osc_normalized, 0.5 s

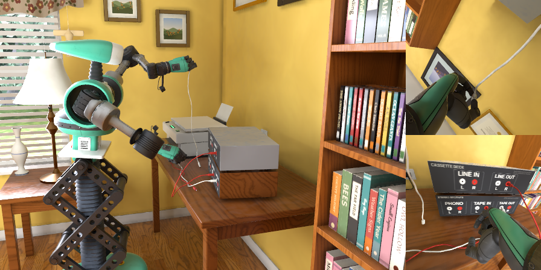R 408 57 861, 37 43 -83, 88 -44 16, 12, tips 17 28 107, 17 66 108, 7 43 75, -10 40 66, -21 39 60. L 491 183 1350, 63 73 26, -75 66 0, 2, tips 18 -34 106, 18 -57 108, 7 -45 63, -10 -43 56, -22 -42 51. Base. Camera 315 -1656 1380, 12 97 -22, 99 -12 0

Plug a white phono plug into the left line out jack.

[-0.030, 0.181, -0.308, 0.256, 0.085, -0.347, 0.76, 0.000, 0.000, 0.000, 0.000, 0.000, 0.000, 0.000, 0.000, 0.000, 0.000, 0.000, 0.000, 0.000, 0.000, 0.000, 0.003, -0.001, 0.047, 0.000, 0.000, 0.000, 1.00, 0.000, 0.000, 0.000, 0.000, 0.000, 0.000, 0.000, 0.000, 0.000, 0.000, 0.000, 0.000, 0.000, 0.000, 0.000, 0.000, 0.000, 0.000]
